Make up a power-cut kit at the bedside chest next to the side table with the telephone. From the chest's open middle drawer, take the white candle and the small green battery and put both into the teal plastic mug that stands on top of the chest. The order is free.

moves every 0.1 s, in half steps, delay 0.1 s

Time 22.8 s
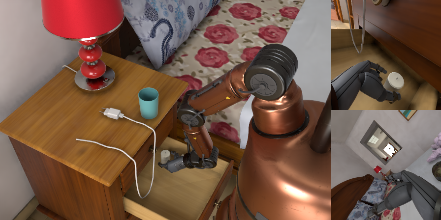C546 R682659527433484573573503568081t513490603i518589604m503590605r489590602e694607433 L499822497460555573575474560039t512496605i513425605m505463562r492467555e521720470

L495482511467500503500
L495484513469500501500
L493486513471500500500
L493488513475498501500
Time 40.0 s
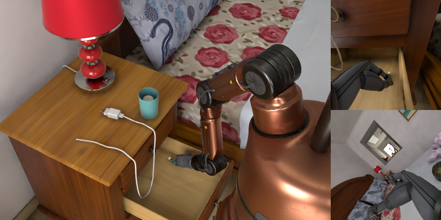C546 R682659527433484573573503568081t513490603i518589604m503590605r489590602e694607433 L516824500498574567600499504000t513464604i514456606m505463559r492465552e538719488

L487500495485470493500t500518500i499481501r500501504
L485502495484468490500i499488499r500500502
L485504495482470490500
L485504495483470492500
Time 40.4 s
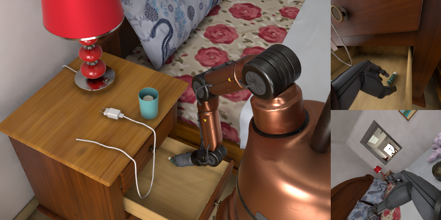C546 R682659527433484573573503568081t513490603i518589604m503590605r489590602e694607433 L513824498489581557597495525018t512481605i513438606m505463562r492466555e535714492

L487504495485474493500
L489506495488478491500i500501500
L492504498491484494500
L496502499496490499500t500499500
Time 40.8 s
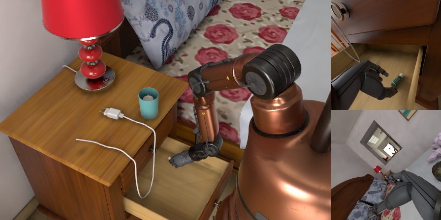C546 R682659527433484573573503568081t513490603i518589604m503590605r489590602e694607433 L510826497485588545589493544021t512484604i513437605m505463562r492466555e532711493

L496500499498496500500
hold
hold
hold
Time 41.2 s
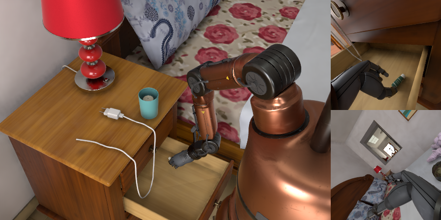C546 R682659527433484573573503568081t513490603i518589604m503590605r489590602e694607433 L509826497484589543587493548019t513483604i513438605m505463562r492466555e531710494

hold
L499504504500496500500t500498500i500503500
L496512507500494502500t501493499i501507499m500500498r500500499
L496520507500492502500t500498500i500502500m499500500r500500501
L498522508498492500500t500494499i500506499m500500499r500500499
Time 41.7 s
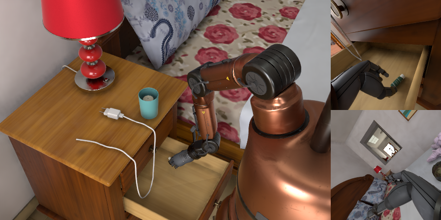C546 R682659527433484573573503568081t513490603i518589604m503590605r489590602e694607433 L509827498482589542586493550016t513481604i513441605m505463562r492466555e532711493

L499518506t499502500i499498500m500500501r500500501
L500514502
L500508500t500503501
hold
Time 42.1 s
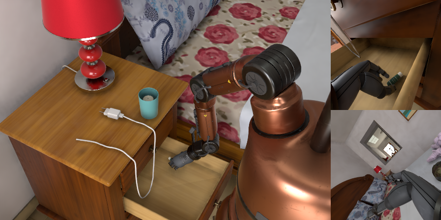C546 R682659527433484573573503568081t513490603i518589604m503590605r489590602e694607433 L508831499481589541584494553012t513478604i513443605m505463562r492466555e534715491

hold
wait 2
L498502502502500502500
L498504502
L500504500
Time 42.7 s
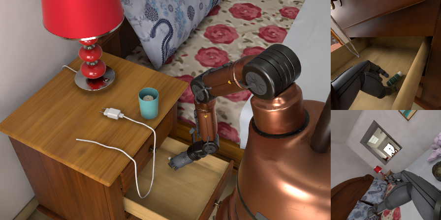C546 R682659527433484573573503568081t513490603i518589604m503590605r489590602e694607433 L508832499480589541584494553016t513481605i512441605m505463562r492466556e534716490

L500504500
L500504500
L500500500
Li500500501
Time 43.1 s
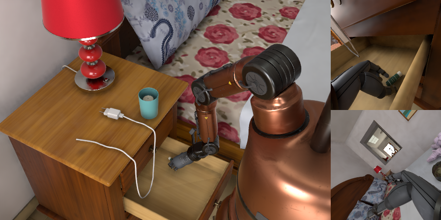C546 R682659527433484573573503568081t513490603i518589604m503590605r489590602e694607433 L508833499480589541584494553016t513481605i512441605m505463562r492466556e535717489

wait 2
L500500500i500499500
hold
Lt500494500i500506500
Li500505500
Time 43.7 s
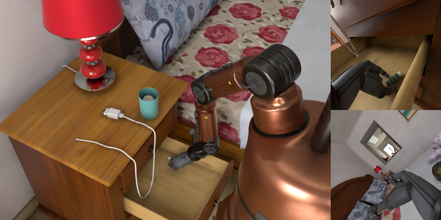C546 R682659527433484573573503568081t513490603i518589604m503590605r489590602e694607433 L508833499480589541584494553016t513481605i513441605m505463562r492466556e535716490

Lt500494500i500506500
Lt500494500i501507500
Lt500495500
Lt500495500i501506500
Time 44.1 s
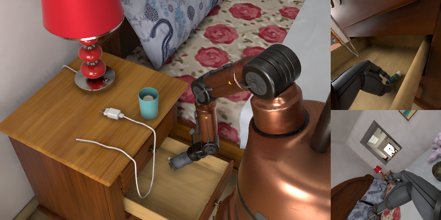C546 R682659527433484573573503568081t513490603i518589604m503590605r489590602e694607433 L508833499480589541584494553007t513475605i513446606m505463562r492466556e535716489

Lt500497499i500504499
Lt500493497i501508497m500500499r500500498
Lt501489496i502511495m500500497
Lt501492497i501507497r500500497
